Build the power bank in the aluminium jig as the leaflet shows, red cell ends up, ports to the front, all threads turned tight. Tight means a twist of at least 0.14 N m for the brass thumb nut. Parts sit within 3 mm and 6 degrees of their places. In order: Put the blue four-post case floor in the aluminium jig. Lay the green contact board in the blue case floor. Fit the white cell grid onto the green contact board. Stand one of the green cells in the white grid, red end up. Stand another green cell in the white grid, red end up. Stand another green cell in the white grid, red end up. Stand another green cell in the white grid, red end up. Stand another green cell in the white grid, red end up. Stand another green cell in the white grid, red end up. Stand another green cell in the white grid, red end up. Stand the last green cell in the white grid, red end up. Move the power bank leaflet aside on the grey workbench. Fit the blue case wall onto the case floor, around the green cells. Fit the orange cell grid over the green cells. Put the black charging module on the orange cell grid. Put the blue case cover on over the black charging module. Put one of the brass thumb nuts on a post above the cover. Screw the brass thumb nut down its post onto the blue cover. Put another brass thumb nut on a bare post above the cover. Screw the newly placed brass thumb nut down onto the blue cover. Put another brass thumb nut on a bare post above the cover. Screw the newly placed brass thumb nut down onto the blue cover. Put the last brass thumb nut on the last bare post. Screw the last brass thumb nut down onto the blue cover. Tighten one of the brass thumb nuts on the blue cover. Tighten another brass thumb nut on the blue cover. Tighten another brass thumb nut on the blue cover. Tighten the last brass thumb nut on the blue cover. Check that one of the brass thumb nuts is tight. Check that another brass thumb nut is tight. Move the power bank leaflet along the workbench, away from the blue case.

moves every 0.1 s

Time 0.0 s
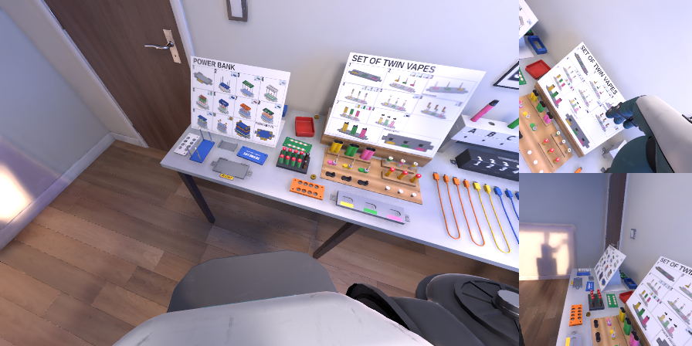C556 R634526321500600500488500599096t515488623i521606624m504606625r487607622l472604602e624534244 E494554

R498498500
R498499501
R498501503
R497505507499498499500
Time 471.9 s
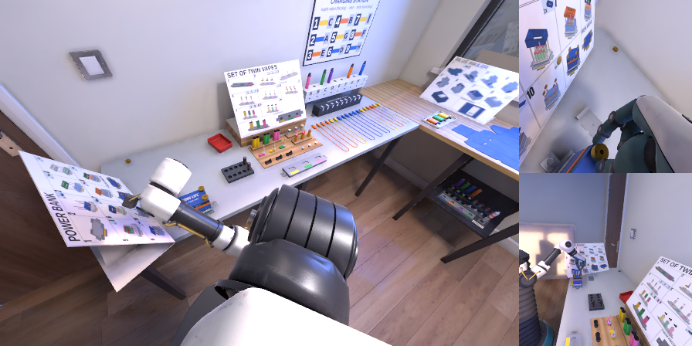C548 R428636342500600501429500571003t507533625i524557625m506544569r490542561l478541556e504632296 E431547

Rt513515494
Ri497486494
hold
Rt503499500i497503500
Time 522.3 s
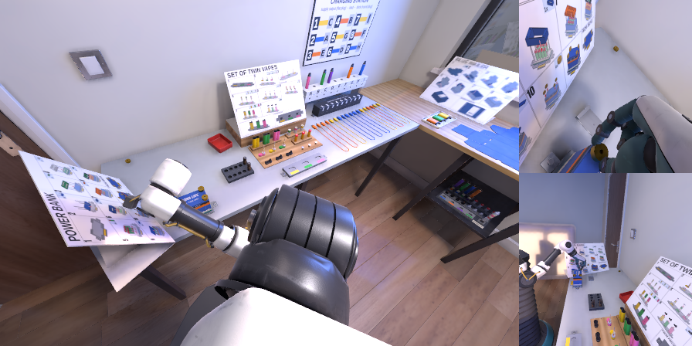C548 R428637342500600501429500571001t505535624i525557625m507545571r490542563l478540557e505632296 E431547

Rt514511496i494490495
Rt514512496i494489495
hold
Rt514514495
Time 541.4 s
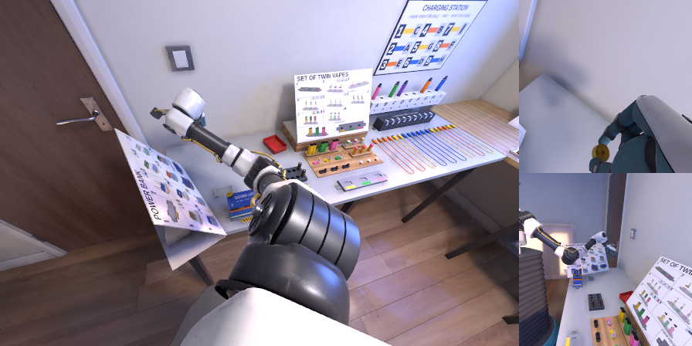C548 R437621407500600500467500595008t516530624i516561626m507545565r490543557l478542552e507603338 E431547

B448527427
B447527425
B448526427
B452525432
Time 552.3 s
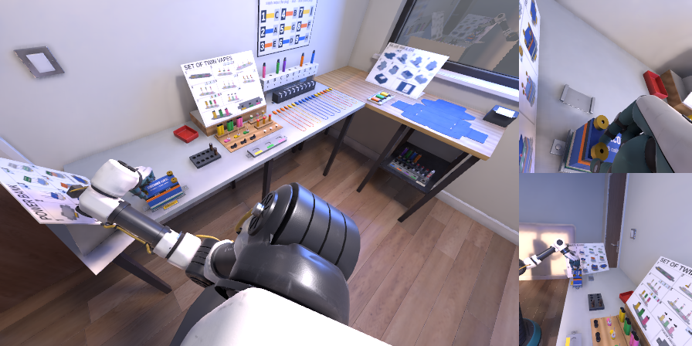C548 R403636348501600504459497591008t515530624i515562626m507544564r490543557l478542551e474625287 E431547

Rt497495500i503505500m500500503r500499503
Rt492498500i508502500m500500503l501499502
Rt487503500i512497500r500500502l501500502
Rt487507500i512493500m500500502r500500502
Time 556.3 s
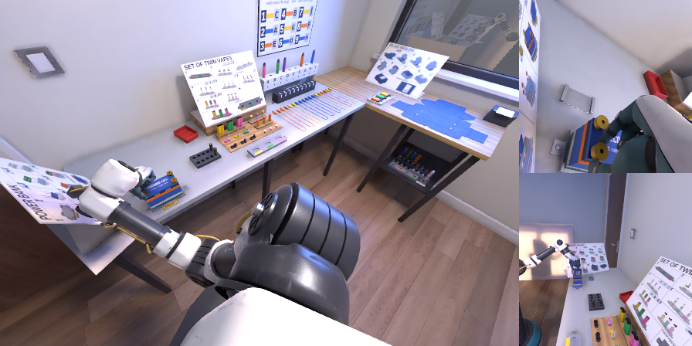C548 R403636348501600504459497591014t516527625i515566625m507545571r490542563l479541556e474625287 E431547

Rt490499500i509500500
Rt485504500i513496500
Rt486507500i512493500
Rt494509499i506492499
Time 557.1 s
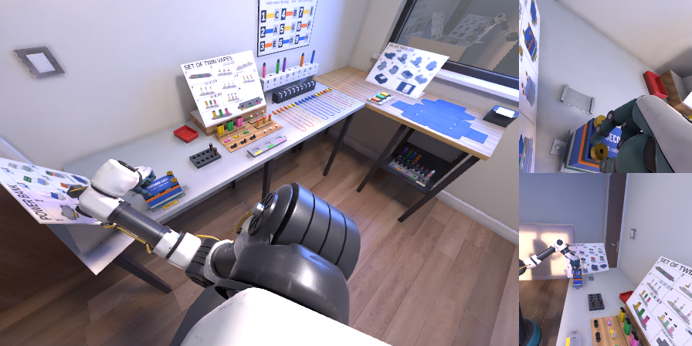C548 R403636348501600504459497591000t504536625i527557625m506544571r490542563l479541556e474625287 E431547

Rt512509498i495490496
Ri494490495
Rt513510497i494490495
Rt513512496i494489495
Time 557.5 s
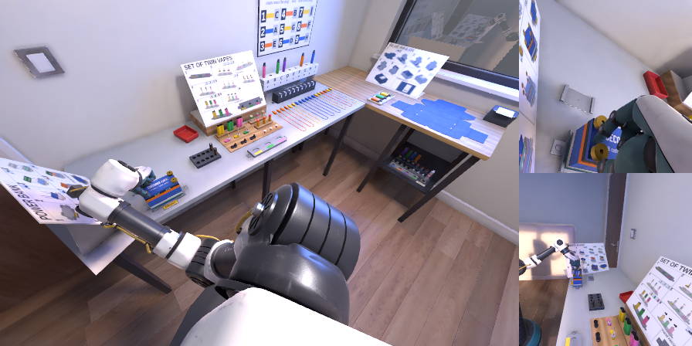C548 R403636348501600504459497591004t507533625i523559625m506544571r490542563l479541556e474625287 E431547

Rt513513495i495488495
Ri496487495
Rt510516494
Rt504499499i498502500
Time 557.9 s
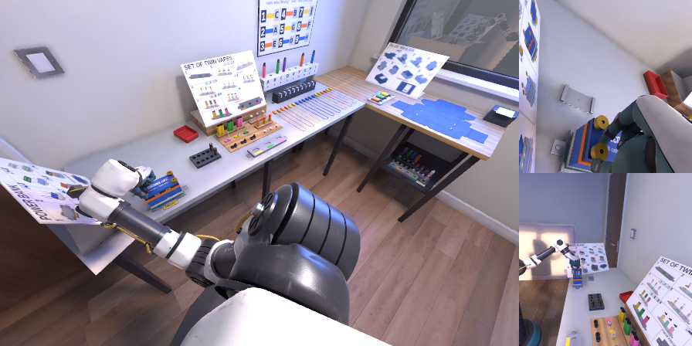C548 R403636348501600503459497591007t515531625i516561625m506544571r490542563l479541556e474625287 E431547

Rt502497500i499504501
Rt501495500i499506500
Rt499496500i501504500
Rt493498500i506502500
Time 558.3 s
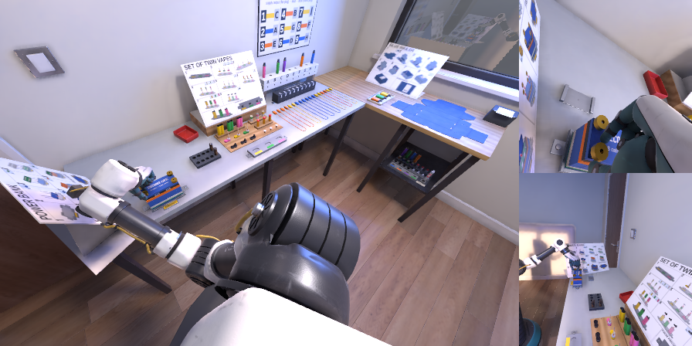C548 R403636348501600504459497591014t516526624i515566625m507545571r490542563l479541556e474625287 E431547

Rt487503500i512498500
Rt485507500i514494500
Rt490508500i509492499
Rt500510499i501490498
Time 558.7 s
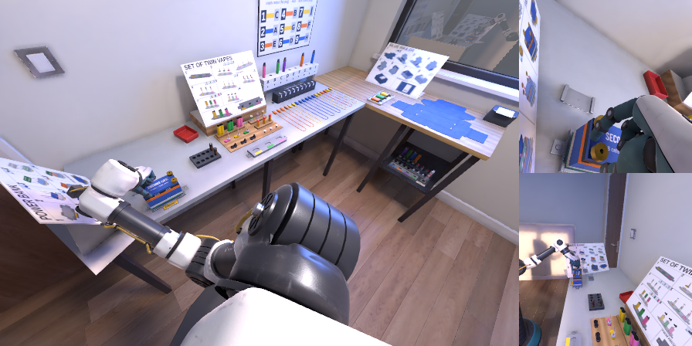C548 R403636348501600503459497591007t500531625i530562626m506544571r490542563l479541556e474625287 E431547

Rt509513499i494487497
Rt512515498i492485496
Rt512509499i494490497
hold
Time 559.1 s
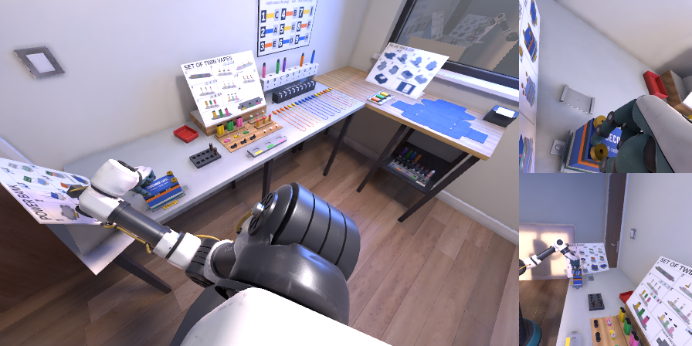C548 R403636348501600504459497591000t504536625i526557626m506544571r490542563l479541556e474625287 E431547

Rt512509497i495490495
Rt513510497i495490495
Rt513511496i494489495
Rt513512496i494489495
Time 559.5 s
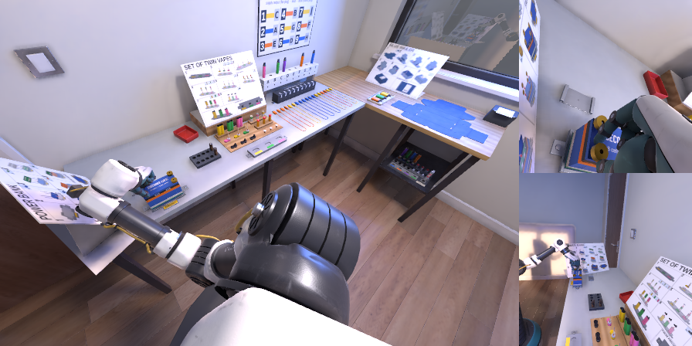C548 R403636348501600504459497591004t508533625i522559626m506544571r490542563l479541556e474625287 E431547

Rt512514495
Rt511515495i497487495
hold
Rt503498500i498503500
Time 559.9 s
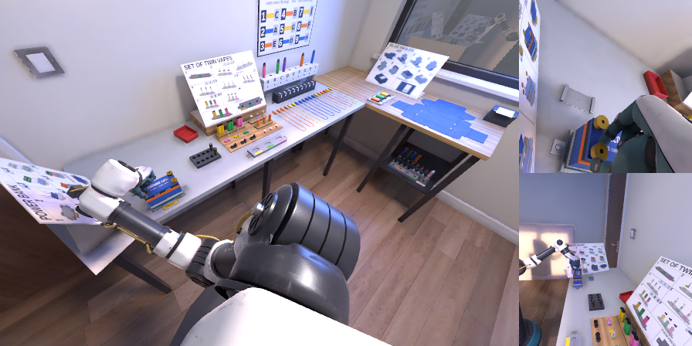C548 R403636348501600503459497591007t516531625i515561625m507544571r490542563l479541556e474625287 E431547

Rt501495500i499506500
Rt500495500
Rt496497500i504503500
Rt489501500i510499500
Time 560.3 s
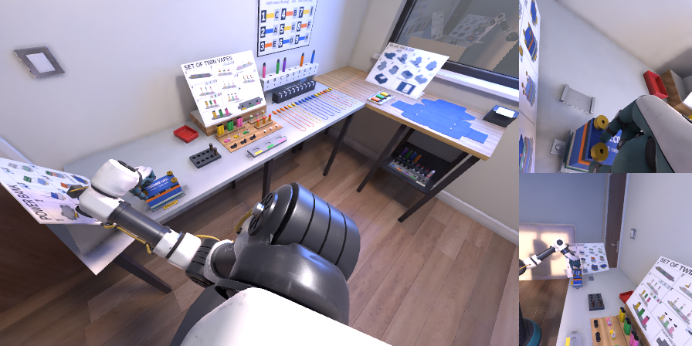C548 R403636348501600503459497591014t515526625i516566625m507545571r490542563l479541556e474625287 E431547

Rt485505500i514495500
Rt487507500i512493500
Rt496509499i504492499
Rt506513499i497488498
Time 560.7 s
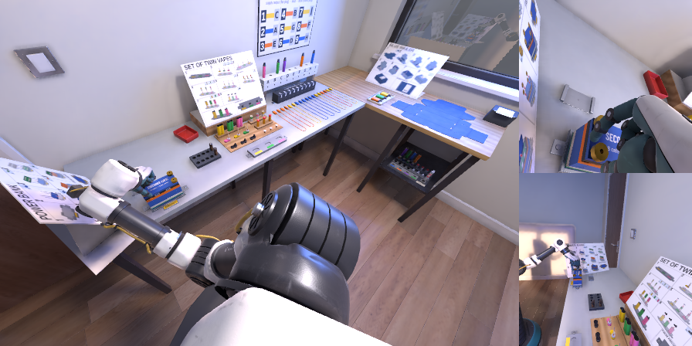C548 R403636348501600503459497591003t501534625i530558625m506545571r490542563l479541556e474625287 E431547

Rt511515498i492485496
Rt513509499i494489496
Ri494490496
Rt513508498
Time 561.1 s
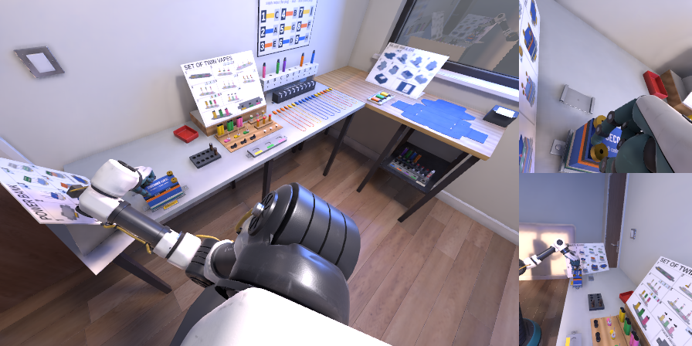C548 R403636348501600504459497591000t504535625i526557625m506545571r490542563l479541556e474625287 E431547

Rt512509497i494490495
Rt513511496
Rt513512496i495489495
Ri495488495
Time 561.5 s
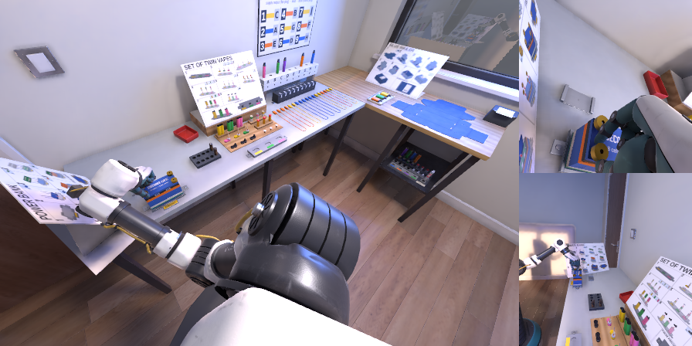C548 R403636348501600504459497591005t509532625i521560625m506545571r490542563l479541556e474625287 E431547

Rt512514495
Rt510515495
Rt504499499i498502500
Rt502496500i498505500
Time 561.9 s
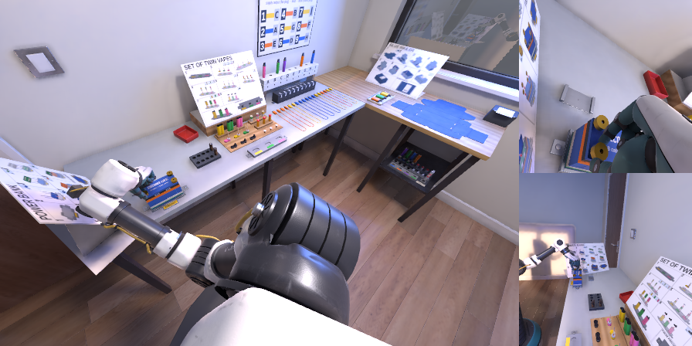C548 R403636348501600503459497591008t515530625i516562625m506545571r490542563l479541556e474625287 E431547

Rt501495500i498506500
Rt498496500i501504500
Rt491499500i507501500
Rt486504500i513496500
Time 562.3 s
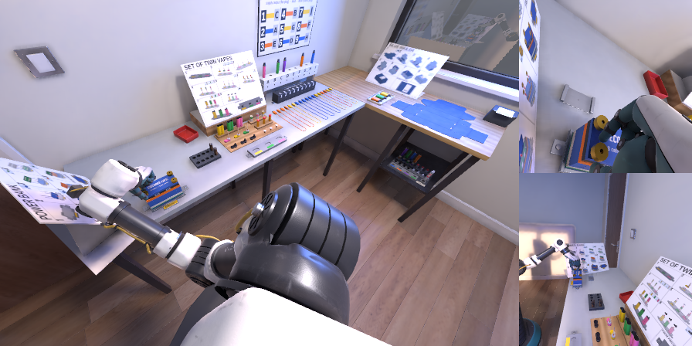C548 R403636348501600503459497591015t511526624i519566626m506545571r490542563l479541556e474625287 E431547

Rt485507500i513493500
Rt492508500i508492500
Rt502511499i500490498
Rt510514498i494486496
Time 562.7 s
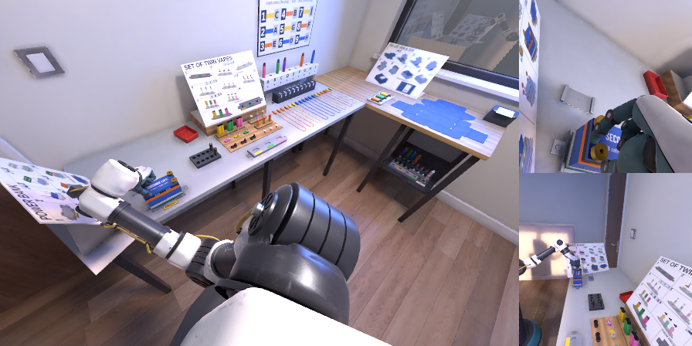C548 R403636348501600503459497591002t501534625i530558625m506544571r490542563l479541556e474625287 E431547

Rt512514498i493486495
Rt512508499i494490496
Rt512508499
Rt513509498i494491496
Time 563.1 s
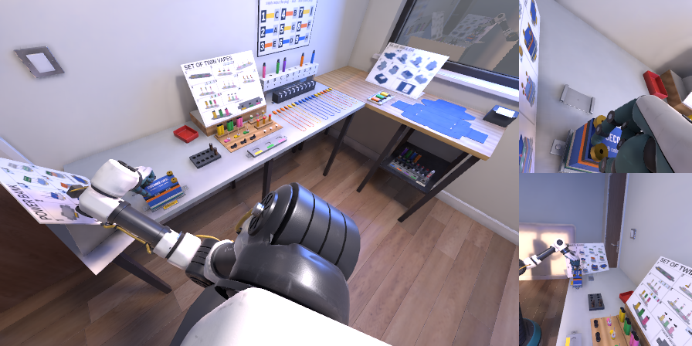C548 R403636348501600504459497591000t504536625i526556625m506545571r490542563l479541556e474625287 E431547

Rt513510497i494490495
Rt513511496i494489495
Rt513512495i495488495
Rt512514495i495487495
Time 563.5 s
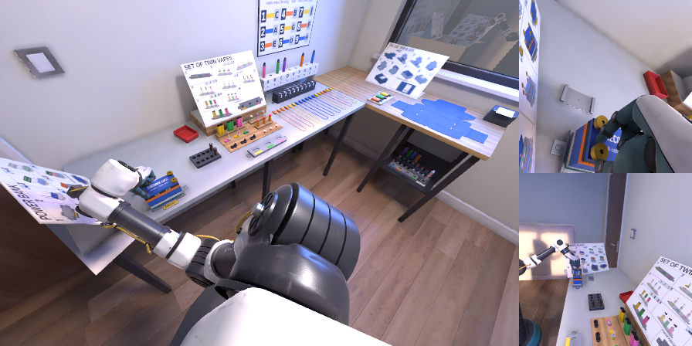C548 R403636348501600503459497591006t510531624i520560625m506545571r490542563l479541556e474625287 E431547

Rt511515495
hold
Rt502498500i499504500
Rt501495500i499506500
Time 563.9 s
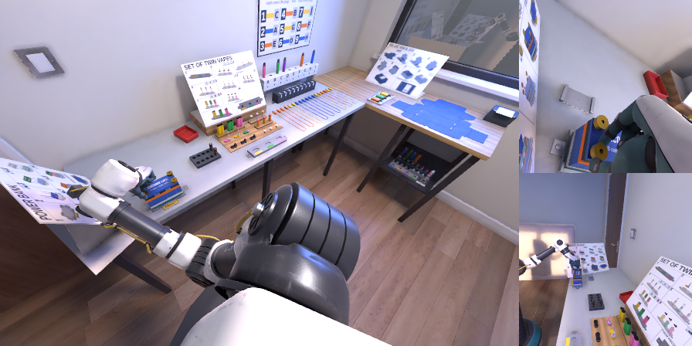C548 R403636348501600503459497591008t516530625i515562625m507545571r490542563l479541556e474625287 E431547

Rt499495500i500506500
Rt494497500i505503500
Rt488502500i511499500
Rt485506500i514494500
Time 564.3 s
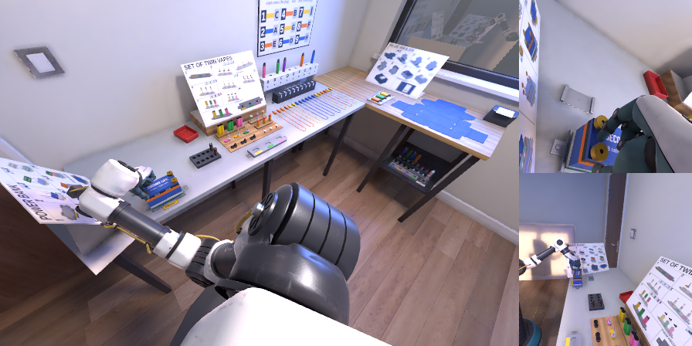C548 R403636348501600503459497591013t508527625i523566626m506545571r490542563l479541556e474625287 E431547

Rt489508500i510493500
Rt498510499i503491499
Rt507513499i495487497
Rt512514497i493485495
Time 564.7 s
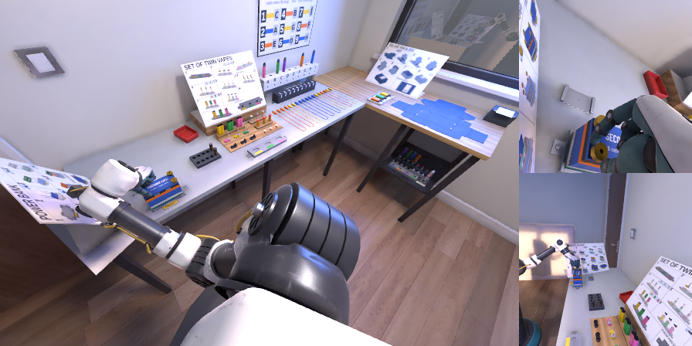C548 R403636348501600503459497591000t503536625i528556625m506545571r490542563l479541556e474625287 E431547

Rt513508499i494490497
hold
Rt512508498i494490496
Rt512510497i494490495
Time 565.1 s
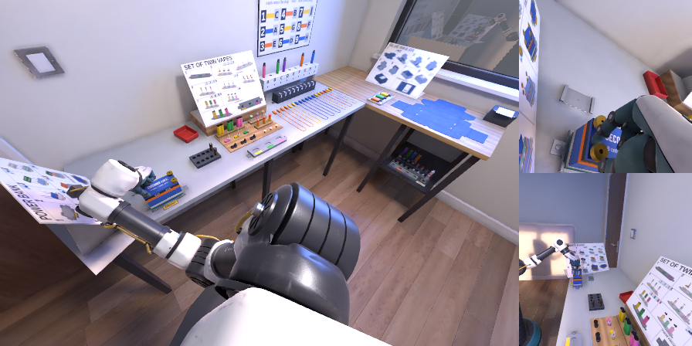C548 R403636348501600504459497591002t505534625i525558626m506545571r490542563l479541556e474625287 E431547

Rt512511496
Rt513513496i495489495
Rt512514495i496488495
Rt511515495i496487495
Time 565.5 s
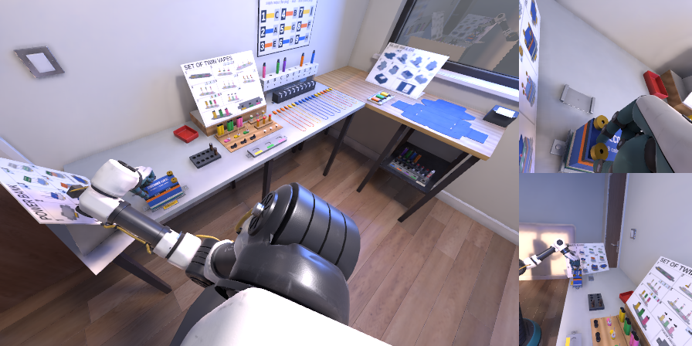C548 R403636348501600503459497591006t512531625i518561625m506545571r490542563l479541556e474625287 E431547

Rt510516495
Rt504499500i498502500
Rt502496499i500505500
Rt500495500i499506500
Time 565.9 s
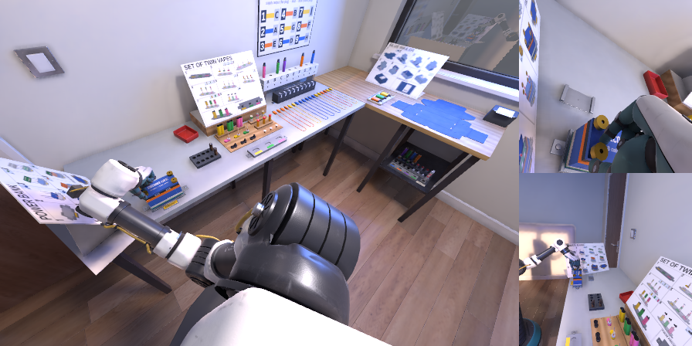C548 R403636348501600503459497591011t516529624i515564625m507545571r490542563l479541556e474625287 E431547

Rt496496500i502504500
Rt490499500i508500500
Rt485504500i513496500
Rt486507500i513493500
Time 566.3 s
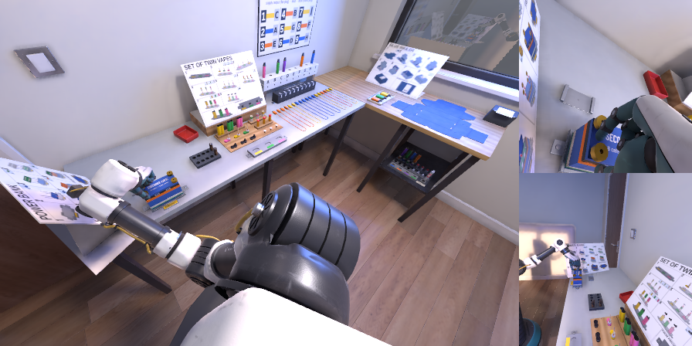C548 R403636348501600503459497591013t507527625i523565626m506544571r490542563l479541556e474625287 E431547

Rt494509500i506492500
Rt504512499i498489498
Rt511515498i493485496
Rt514509499i494489496
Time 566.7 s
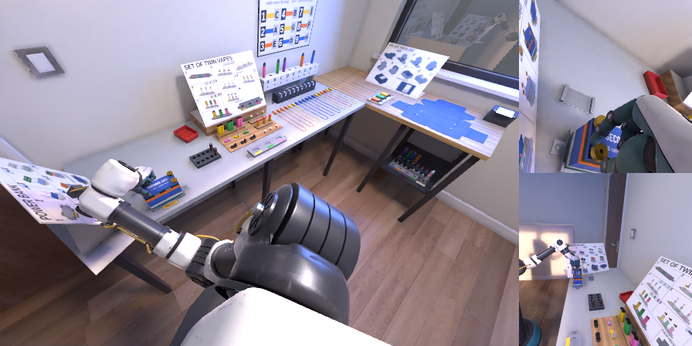C548 R403636348501600503459497591000t503537624i527556625m506544571r490542563l479541556e474625287 E431547

hold
Rt512508498i495490496
Rt512509497i494490495
Rt512510497
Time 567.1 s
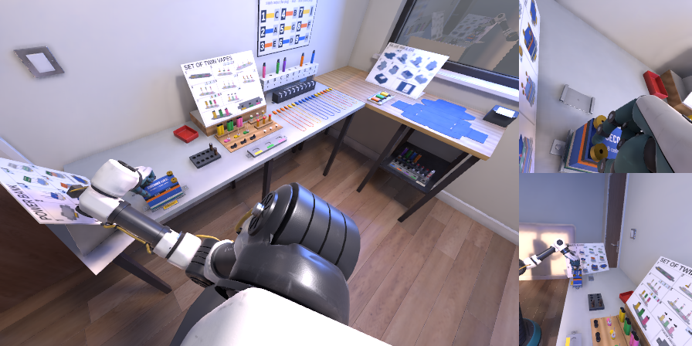C548 R403636348501600503459497591003t506534625i524558625m506544571r490542563l479541556e474625287 E431547

Rt512512496i494489495
Rt512513495i495488495
Rt512514495i496487495
Rt511515495
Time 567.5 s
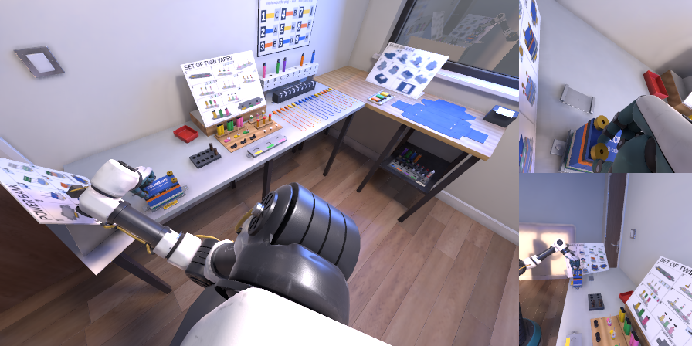C548 R403636348501600503459497591007t513531624i517561625m506544571r490542563l479541556e474625287 E431547

Rt504499500i497502500
Rt502497500i498504500
Rt501495500i498506500
R500499499t499496500i501504500
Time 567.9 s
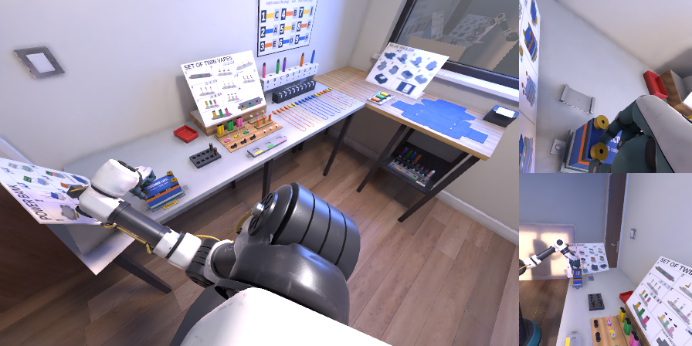C548 R403636348501600504459497591013t516527625i515565626m507545571r490542563l479541556e474625287 E431547

Rt493498500i506502500
Rt487503500i512497500
R501498499t485507500i514494500
Rt490508500i509493500
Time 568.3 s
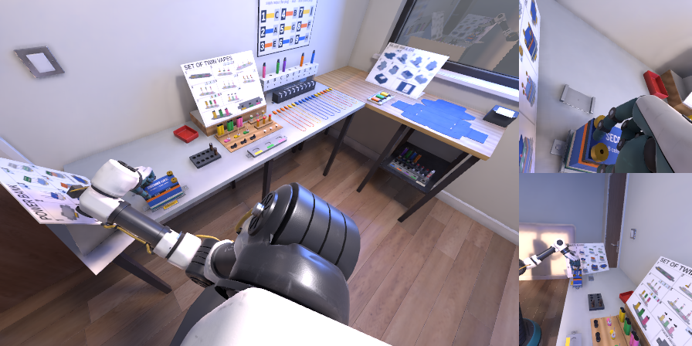C548 R403636348501600503459497591009t502530625i529563626m506545571r490542563l479541556e474625287 E431547

Rt500510499i501491498
Rt509514498i494487496
Rt512515498i492485495
Rt512508499i494490497
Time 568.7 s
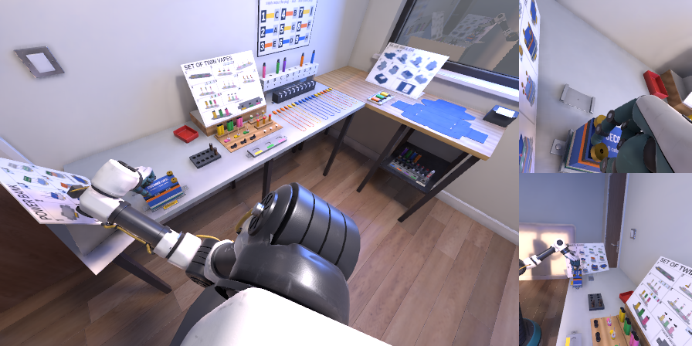C548 R403636348501600503459497591000t503536624i527556625m506545571r490542563l479541556e474625287 E431547

Rt512508499
Rt513509498
Rt512510497i495490495
Rt513511496
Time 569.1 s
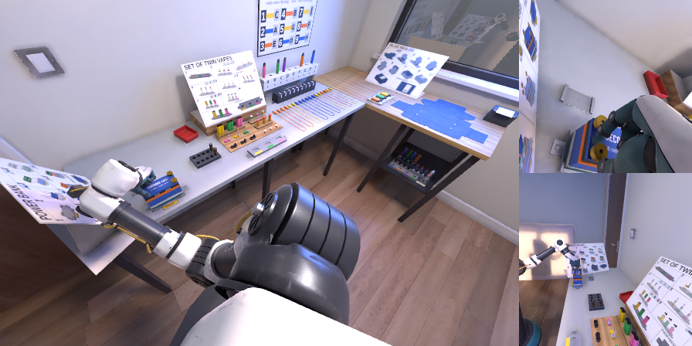C548 R403636348501600503459497591003t506533625i523559625m506545571r490542563l479541556e474625287 E431547

Rt513512495i495489494
Rt512514495i495488495
Rt511515495
hold
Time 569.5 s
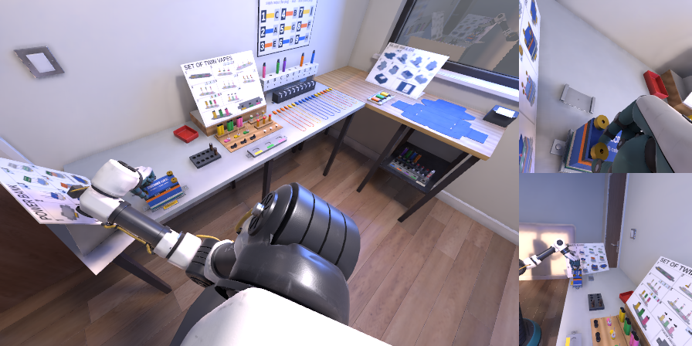C548 R403636348501600503459497591007t514531625i516561625m506544571r490542563l479541556e474625287 E431547

Rt503498500i499503501
Rt501495500i499506501
Rt500495500i499506500
Rt495497500i503504500
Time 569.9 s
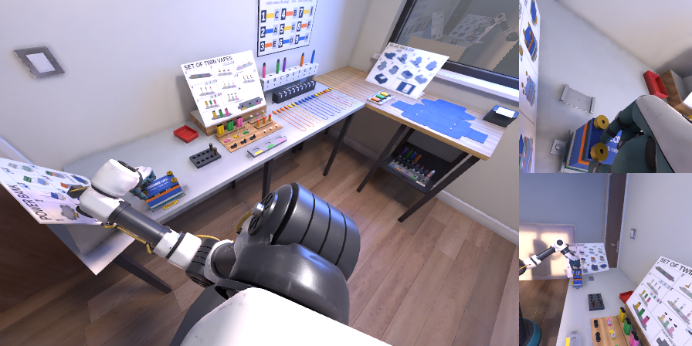C548 R403636348501600504459497591014t516526625i515566626m507545571r490542563l479541556e474625287 E431547

Rt489501500i510499500
Rt485505500i514495500
Rt487507500i512493500
Rt496509500i504491499
